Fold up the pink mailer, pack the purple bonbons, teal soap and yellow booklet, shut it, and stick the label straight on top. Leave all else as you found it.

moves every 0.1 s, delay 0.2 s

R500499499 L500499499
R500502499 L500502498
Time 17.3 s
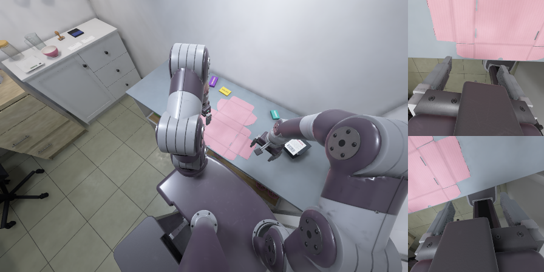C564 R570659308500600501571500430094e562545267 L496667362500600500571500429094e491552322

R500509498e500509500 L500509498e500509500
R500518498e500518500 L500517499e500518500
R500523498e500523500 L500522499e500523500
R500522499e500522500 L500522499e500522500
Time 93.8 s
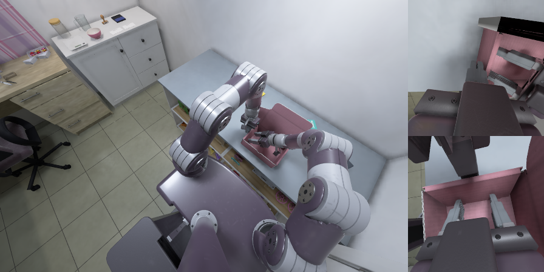C564 R575692344453575547571501571054e586590284 L568687350514598486569480431001e532572333

R490500508
R492500507
hold
R498500502
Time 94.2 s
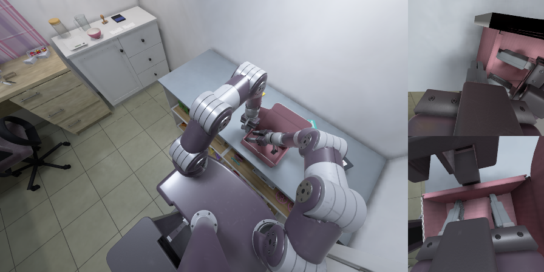C564 R573693346453575546571501571054e584591285 L568687351513598486569481431001e532572332

R500502499 L502499496
R501504499 L498497500500500499500
R500505500 L495492503501500500500
R500504499 L496480503502500502500
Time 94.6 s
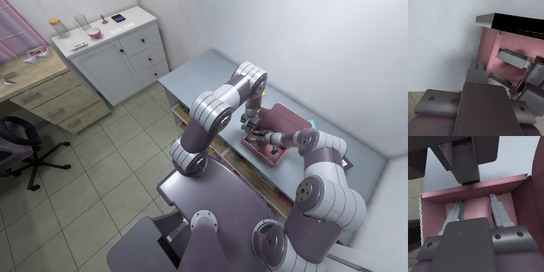C564 R573694346453575546571501571054e585592285 L568687350513598486569481431002e532572332

L499472499504500504500
L507478492504500505500
L513491487503500504500
L510504490502500503500
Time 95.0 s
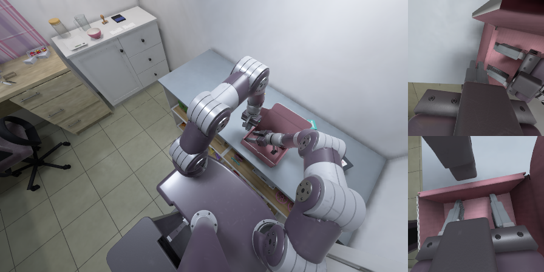C564 R574694347453574547571500571054e585593286 L568679351510599491570486430004e531567330

L504510496502500502500
L500511499502500502500
R499503498 L500510500502500502500
R503500494500500501500 L499511499503500504500
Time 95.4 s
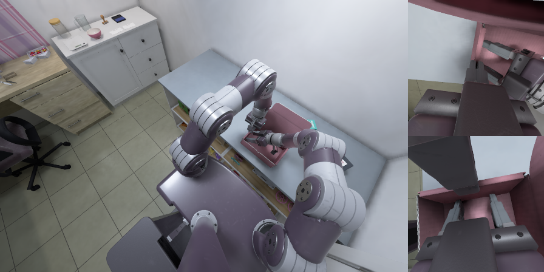C563 R574694347453574547571500571054e585593286 L571680348506600494570492430003e535566327

R507497490500500502500 L499511500505500505500
R507496493 L499510500504500504500
R504497498500500501500
L499510500
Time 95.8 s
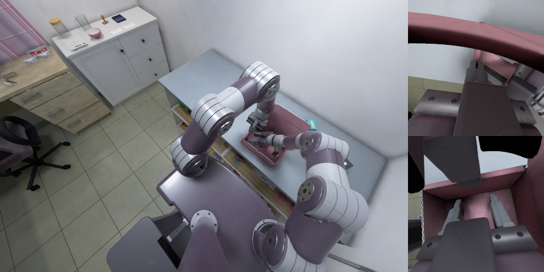C563 R576693345452573548571500571054e587593285 L571681349501600500571499429004e537567326

hold
hold
hold
R501500501
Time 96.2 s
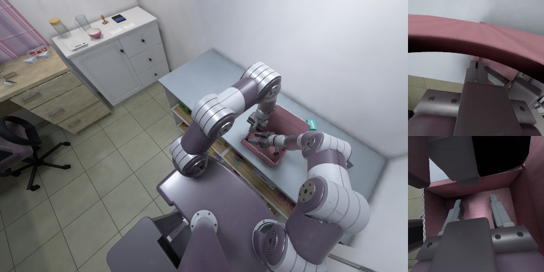C563 R576693344451573548571501571054e588592285 L572681349500600500571500429004e538567325

R502500501
hold
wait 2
R501493497499500498500 L499499500
R504483492496500496500 L496486500499500500535
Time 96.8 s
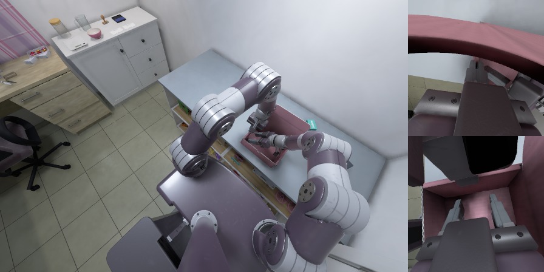C563 R577693344451573548571501571054e588592285 L572681349500600500571501429004e538567325

R511470481492500492500 L479472502499500501500
R517460470487500488500 L459463501498500502540
R522457464483503485500 L446467493496500503521
R524462464480508485500 L445475487495500505500
